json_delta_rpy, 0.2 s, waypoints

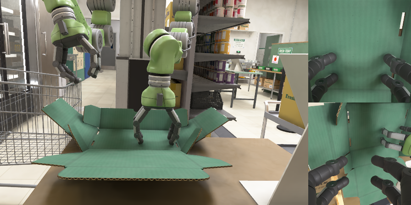R 601 -174 185, 24 34 -91, -1 94 35, 35, tips 19 -26 147, 18 26 147, -18 26 147, -18 -26 146. L 618 32 18, 1 0 -100, 2 100 0, 71, tips 19 44 146, 18 -44 147, -18 -43 146, -18 43 147. Base. Camera 1224 -35 253, -97 9 -21, 8 100 5

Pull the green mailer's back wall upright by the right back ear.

{"right": {"position": {"x": 25.5, "y": -1.2, "z": -11.0}, "rotation": {"roll": -6.6, "pitch": -4.6, "yaw": -1.2}, "grip": 0.27, "thumb": {"thumb_x": 0.0, "thumb_y": 1.0, "thumb_z": 0.0}, "index": {"index_x": 0.0, "index_y": -0.8, "index_z": 0.6}, "middle": {"middle_x": 0.0, "middle_y": -0.8, "middle_z": 0.5}, "ring": {"ring_x": 0.0, "ring_y": 0.2, "ring_z": 0.1}}, "left": {"position": {"x": -2.4, "y": 1.5, "z": -9.0}, "rotation": {"roll": 0.2, "pitch": 0.5, "yaw": -0.2}, "grip": 0.54, "thumb": {"thumb_x": 0.0, "thumb_y": 0.1, "thumb_z": 0.0}, "index": {"index_x": 0.0, "index_y": 3.0, "index_z": 0.0}, "middle": {"middle_x": 0.0, "middle_y": 0.1, "middle_z": 0.0}, "ring": {"ring_x": 0.0, "ring_y": -2.8, "ring_z": 0.9}}, "base": {"forward": 0.1, "left": 0.0, "turn_left": 0.0}}
